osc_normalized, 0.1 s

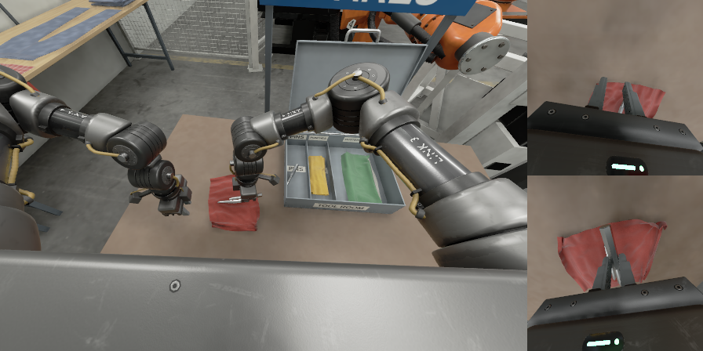R 398 76 904, -2 10 -99, -98 -19 0, 15. L 337 269 932, 0 -1 -100, 99 11 0, 29. Base. Head 2 58. Camera 120 2 1497, 53 2 -85, 4 -100 0

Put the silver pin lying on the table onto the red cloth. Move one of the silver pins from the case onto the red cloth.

[-0.024, 0.075, -0.040, 0.006, 0.002, -0.035, 1.00, -0.029, 0.046, 0.016, 0.000, 0.000, 0.000, 0.47, 0.000, 0.000, 0.000, 0.000, 0.000]
